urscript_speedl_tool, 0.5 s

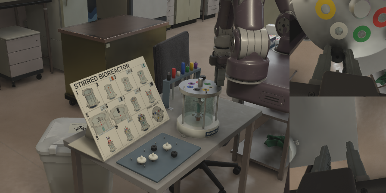R 383 549 1718, 0 100 0, 65 0 76, 30. L 317 559 1447, 0 100 0, -14 0 99, 24. Base. Camera 782, 0 40 92, 100 0 0

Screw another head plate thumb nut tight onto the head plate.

speedl(in_tool([0.000, 0.000, 0.000, 0.00, 0.00, 0.00]), a=5) # right
rq_move(173) # right
speedl(in_tool([0.000, 0.000, 0.000, 0.00, 0.00, 1.43]), a=5) # left
rq_move(255) # left
set_base([0.000, 0.000, 0.000])
